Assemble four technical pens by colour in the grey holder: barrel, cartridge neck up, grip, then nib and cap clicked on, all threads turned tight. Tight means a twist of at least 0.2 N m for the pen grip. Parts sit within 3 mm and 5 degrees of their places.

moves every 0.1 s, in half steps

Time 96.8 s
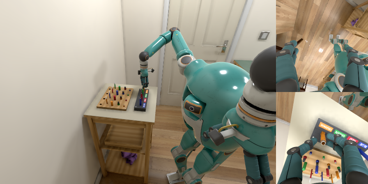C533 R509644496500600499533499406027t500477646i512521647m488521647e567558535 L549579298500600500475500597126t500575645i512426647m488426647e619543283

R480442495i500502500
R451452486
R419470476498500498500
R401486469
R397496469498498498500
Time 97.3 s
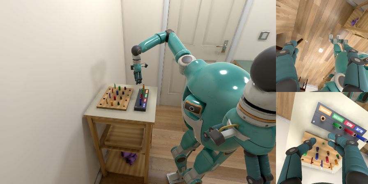C533 R494634492501600498533498406030t500476646i512523647m488523647e554562535 L549579298500600500475500597126t500575645i512426647m488426647e619543283

R397502469
R397502469
R397502469498500498500e408532456
R395500469
R397500471500498500500
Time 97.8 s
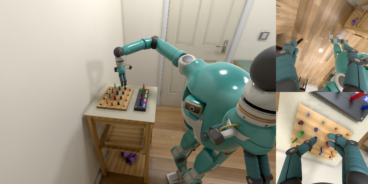C533 R466634484503600496534495406031t500476646i512523647m488523647e528572525 L549579298500600500475500597126t500575645i512426647m488426647e619543283

R399504471500498500500
R401512471
R411522474498500500500
R443534483
R470538495
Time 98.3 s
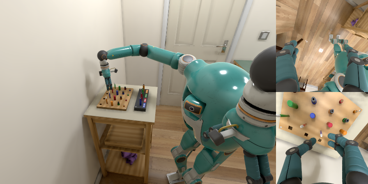C533 R443638477505600494535493407031t500476646i512523647m488523647e510580508 L549579298500600500475500597126t500575645i512426647m488426647e619543283

R490526502
hold
hold
R500500500
hold
hold
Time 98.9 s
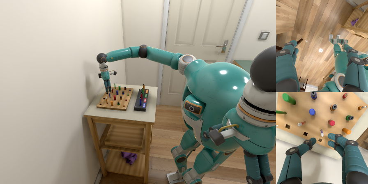C533 R441641477504600495535494407031t500476646i512523647m488523647e509582507 L549579298500600500475500597126t500575645i512426647m488426647e619543283

hold
R500508500t500506500i500495500m500494500
R500518500500498500500
R500526500t500506500i500495500m500494500
R500528500t500506500i500495500m500494500
R500520500t500506500i500495500m500494500
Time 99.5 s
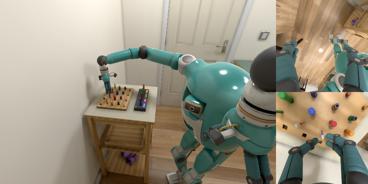C533 R441646477504600495536494407018t500483646i512518647m488517647e509584507 L549579298500600500475500597126t500575645i512426647m488426647e619543283

R500510500t500506500i500495500m500494500
Rt500506500i500495500m500494500
Rt500506500i500495500m500494500
Rt500506500i500495500m500494500
Rt500505500i500494500m500494500
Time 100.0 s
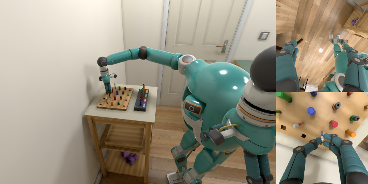C533 R441647477504600495536494407002t500491646i512511647m488508647e509584507 L549579298500600500475500597126t500575645i512426647m488426647e619543283

Rt500502499i500498499m500498499
Ri500497498m500499498
Ri500498498m500500499
R500498500
R500492500t500502499
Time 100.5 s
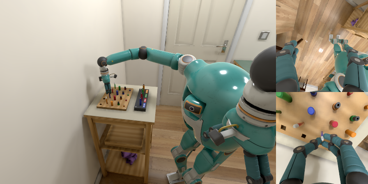C533 R441647477504600495536494407000t500492646i512511647m488506646e509584507 L549579298500600500475500597126t500575645i512426647m488426647e619543283

R500482500
R502470500
R506460496
R523446489
R543434480
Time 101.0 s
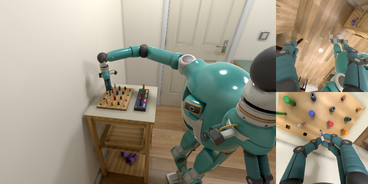C533 R444638476504600495536494407000t500492645i512511647m488506646e510580509 L549579298500600500475500597126t500575645i512426647m488426647e619543283

R565438471
R584452462
R592462460
R592466458
R592466456500502498500e531474523
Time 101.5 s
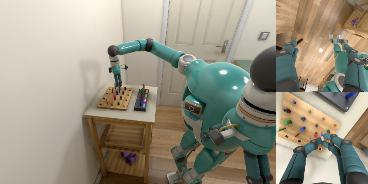C533 R465625466503600495536495407000t500492645i512511647m488506646e520572518 L549579298500600500475500597126t500575645i512426647m488426647e619543283

R594466456e527472517
R594466456
R594468458
R590474460
R584482462
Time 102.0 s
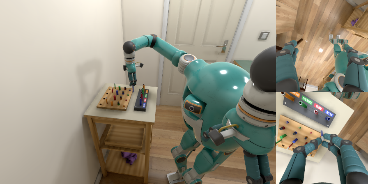C533 R491617455503600496535495407000t500492645i512511647m488506646e526566522 L549579298500600500475500597126t500575645i512426647m488426647e619542283

R557504473
R531520485
R510518494
R502508500
hold
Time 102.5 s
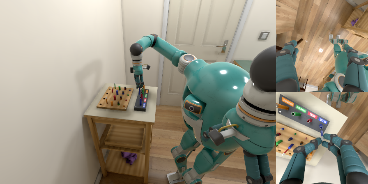C533 R499619451504600496535495407000t500492645i512511647m488506646e527566522 L549579298500600500475500597126t500575645i512426647m488426647e619542283

hold
hold
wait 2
R502508500
R506518500
R508522502
